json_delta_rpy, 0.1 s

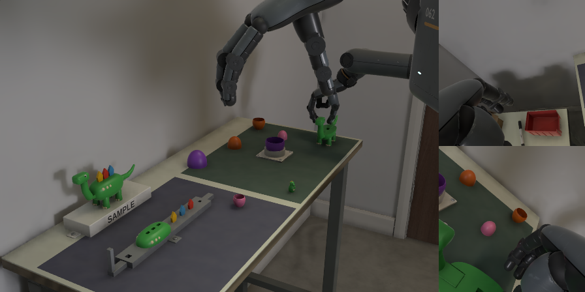R 132 -698 65, 0 0 -100, 84 -54 -1, 27, tips 17 25 123, 26 69 124, 6 69 125, -13 40 67. L 468 276 456, 0 0 -100, -100 0 0, 96, tips 17 13 122, 29 -106 123, 6 -107 125, -18 -107 121. Base. Camera 585 879 631, -7 -92 -38, -100 8 0

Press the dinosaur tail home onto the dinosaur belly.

{"right": {"position": {"x": 0.4, "y": 0.5, "z": -4.4}, "rotation": {"roll": -0.1, "pitch": 0.1, "yaw": 0.0}, "grip": 0.29}}
